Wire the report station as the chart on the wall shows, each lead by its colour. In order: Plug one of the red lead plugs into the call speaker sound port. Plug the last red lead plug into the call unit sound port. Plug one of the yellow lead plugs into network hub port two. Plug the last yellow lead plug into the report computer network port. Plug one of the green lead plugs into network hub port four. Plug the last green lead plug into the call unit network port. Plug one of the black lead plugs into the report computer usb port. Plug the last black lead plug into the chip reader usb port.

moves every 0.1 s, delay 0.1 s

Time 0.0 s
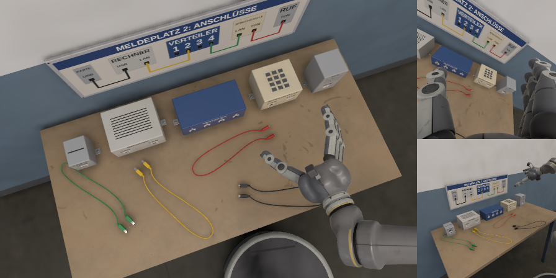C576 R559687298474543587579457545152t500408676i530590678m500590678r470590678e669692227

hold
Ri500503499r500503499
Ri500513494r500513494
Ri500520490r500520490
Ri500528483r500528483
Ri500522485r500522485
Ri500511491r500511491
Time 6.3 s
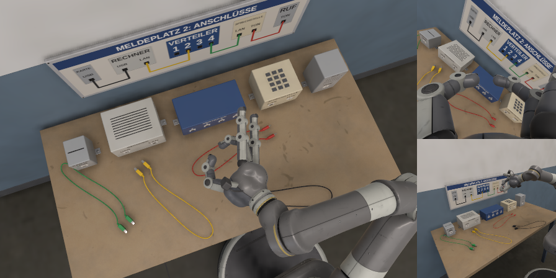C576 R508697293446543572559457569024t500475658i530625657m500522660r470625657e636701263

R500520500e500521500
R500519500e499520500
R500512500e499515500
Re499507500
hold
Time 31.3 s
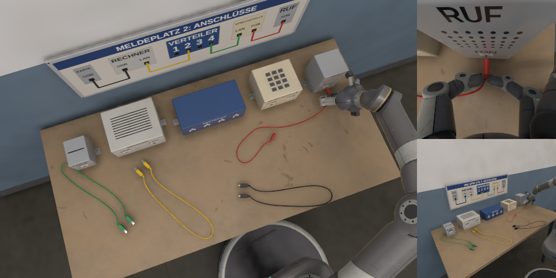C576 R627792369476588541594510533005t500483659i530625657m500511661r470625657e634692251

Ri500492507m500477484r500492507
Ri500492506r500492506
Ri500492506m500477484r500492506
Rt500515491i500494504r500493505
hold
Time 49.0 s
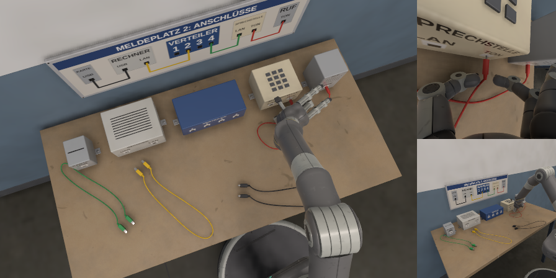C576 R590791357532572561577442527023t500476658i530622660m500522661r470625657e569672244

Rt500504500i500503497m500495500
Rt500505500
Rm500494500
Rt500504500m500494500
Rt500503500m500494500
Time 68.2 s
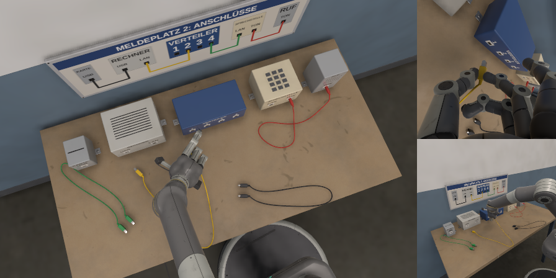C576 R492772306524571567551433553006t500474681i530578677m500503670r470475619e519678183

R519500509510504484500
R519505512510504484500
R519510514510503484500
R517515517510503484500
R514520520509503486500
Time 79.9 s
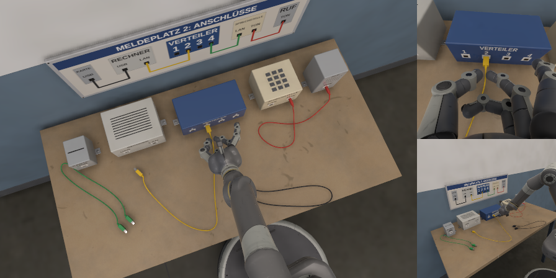C576 R509777319475564573594500533005t500478676i530593677m500506675r470475619e543663201

Rt500483500i500484505m500495496
Rt500487500i500483505m500496496
Ri500483504
Ri500483503
Ri500483502
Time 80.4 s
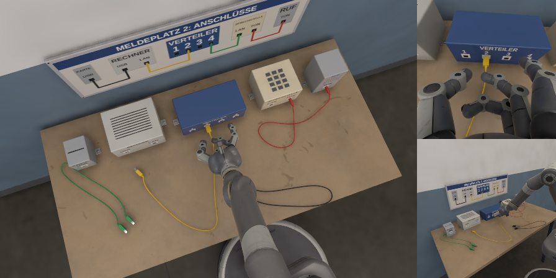C576 R509777319475564573594500533017t500459676i530570683m500499669r470475619e543663201

Ri500483502
Ri500484501
Ri500487500
hold
Ri500494499
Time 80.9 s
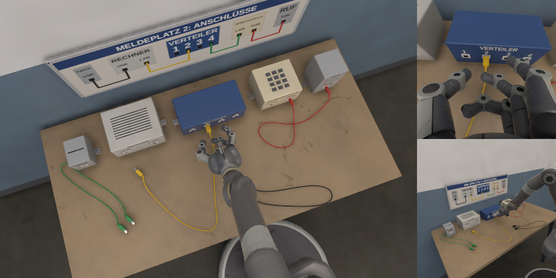C576 R509777319475564573594500533017t500458676i530547685m500499669r470475619e543663201

R500498499i500495498
R501489496i500495498
R503478493i500496498
R504472491i500495498
R504470490i500495498
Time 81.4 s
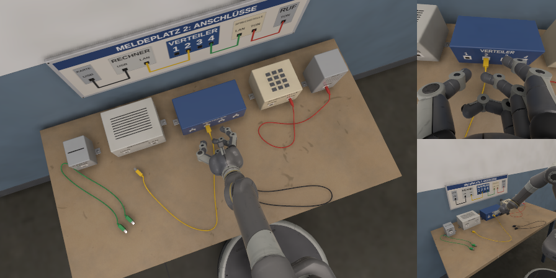C576 R510773317475564573594500533017t500458676i530539683m500498669r470475619e547660198

R503471490i500495498
R503474491i500495498
R502477492i500495498
R502478493i500496498
R502478493
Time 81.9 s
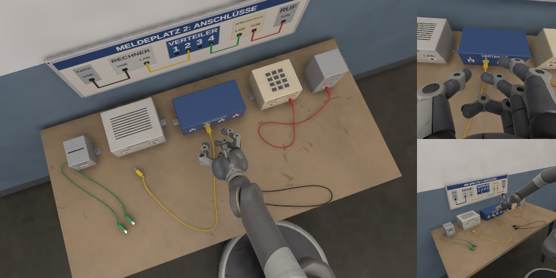C576 R512756311474564572594500533017t500458676i530530680m500498669r470475619e558655187

R503478493
R503479493
R501485495
hold
R500499501
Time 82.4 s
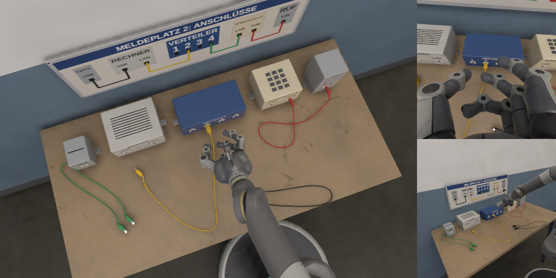C576 R513747308475564572594500533017t500458676i530529679m500498669r470475619e565654179

hold
hold
B495500500
B482500500
B467500499
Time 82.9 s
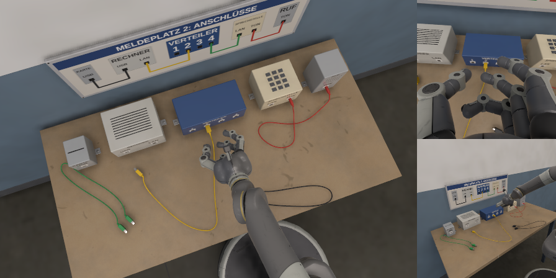C576 R513747307475564572594500533017t500458676i530529679m500498669r470475619e565654178

B454500497
B447500497
B446500497
B449500497
B457500498
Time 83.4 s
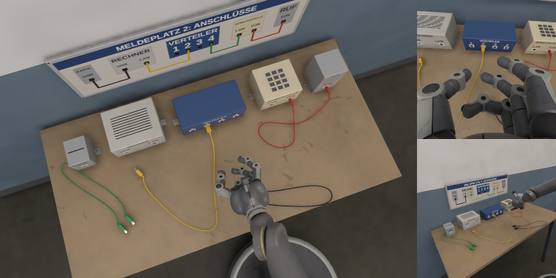C576 R525746286475564573594500533017t500458676i530529679m500498669r470475619e576654157

B470500499
B486500500
B497500505
B501500516
B501500530
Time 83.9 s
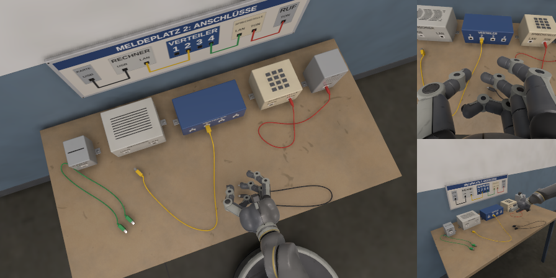C576 R531747274475564573594500533017t500458676i530529679m500498669r470475619e582654145

R499499498 B500500542
B500500552
B500500560
R500500499 B500500567
B500500572
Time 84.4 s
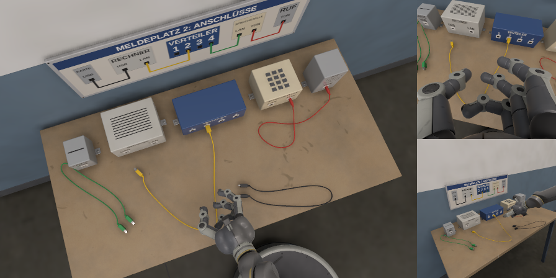C576 R507746257462564567587500550017t500458676i530529679m500498669r470475619e582654140

B500500575
R500500500 B501500576
B501500575
B500500572
B500500567
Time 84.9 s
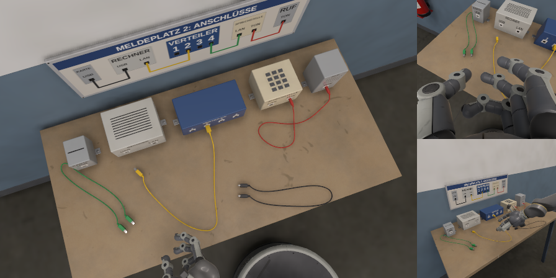C576 R478747222445564553569500572017t500458676i530529679m500498669r470475619e582654131

B500500559
B500500550
R500500501 B500500539
B500500528
R500500502 B500500515
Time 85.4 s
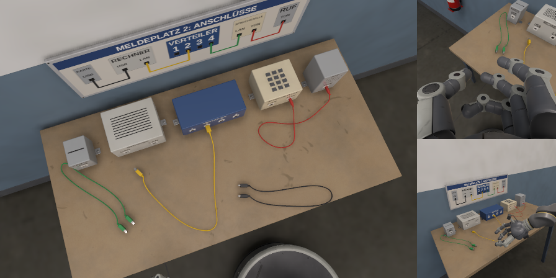C576 R465746196436564542555500584017t500458676i530529679m500498669r470475619e585654125

R501500502 B503500505
B511500500
B524500499
B536500500
R498501501 B547500501
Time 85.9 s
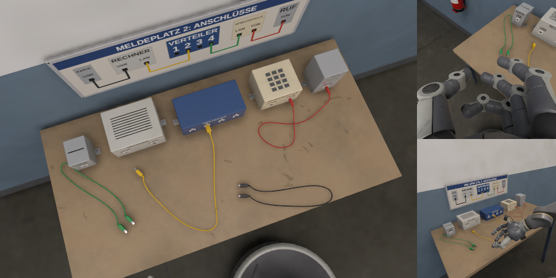C576 R460746195434564541552500585017t500458676i530529679m500498669r470475619e581654127

B555500501
B560500501
B561500501
B561500501
B557500500
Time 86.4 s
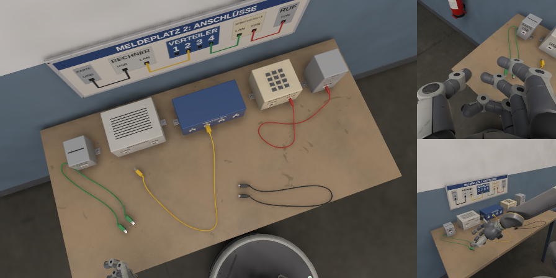C576 R432746206435564540552500585017t500458676i530529679m500498669r470475619e553654139

B551500500
B541500500
B529500500
B516500500
B506500496
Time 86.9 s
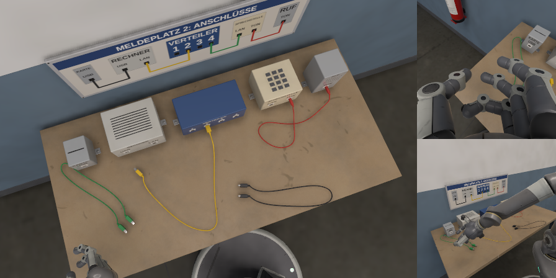C576 R408747216435564540552500585017t500458676i530529679m500498669r470475619e530654148

B500500484
B499500466
R500500502 B500500450
B500500440
B500500437
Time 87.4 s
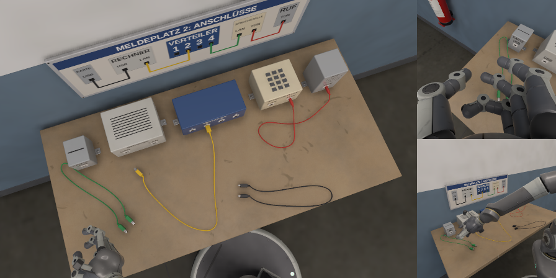C576 R414746233440564548562500579017t500458676i530529679m500498669r470475619e528654151

R501500500 B499500439
B499500446
B500500459
B500500477
R499500499
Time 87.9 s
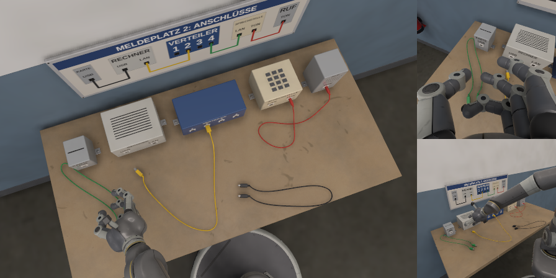C576 R431747259450564558576500566017t500458676i530529679m500498669r470475619e526653158

R499499498
hold
R500500500
hold
hold
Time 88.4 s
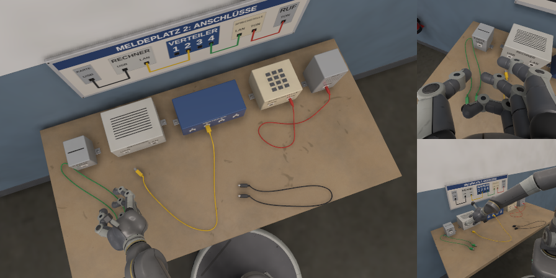C576 R431746259450564558576500565017t500458676i530529679m500498669r470475619e526654158

hold
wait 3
Re497501497
hold
hold
Re497501496
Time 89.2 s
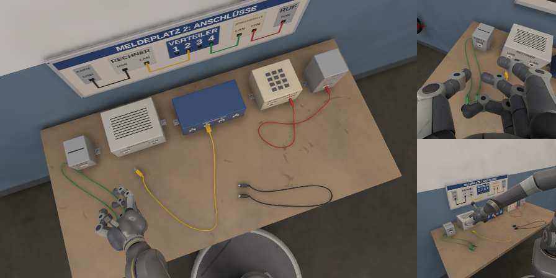C576 R431746259450564559576500565017t500458676i530529679m500498669r470475619e525654157

hold
hold
Re498502496
hold
hold
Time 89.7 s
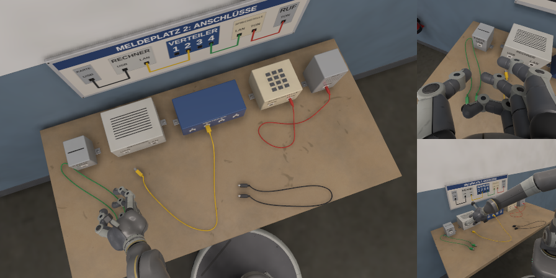C576 R431747259450564558576500565017t500458676i530529679m500498669r470475619e524654155

Re496501496
hold
hold
Re496502495
hold
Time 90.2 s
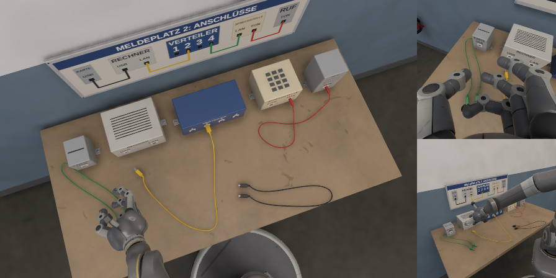C576 R431746259450564558576500565017t500458676i530529679m500498669r470475619e523655154

Re496502495
hold
Re495503494
hold
Re494504493
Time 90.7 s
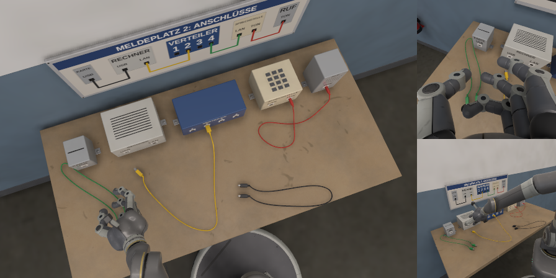C576 R431746259450564558576500565017t500458676i530529679m500498669r470475619e521656151

Re492504491
Re492504491
Re492505492
Re491506490
Re490507489
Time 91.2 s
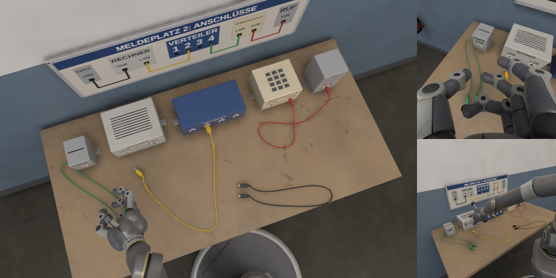C576 R431746259450564558576500565017t500458676i530529679m500498669r470475619e517659146

Re488508488
Re486510486
Re484511485
Re483513485
Re482515484
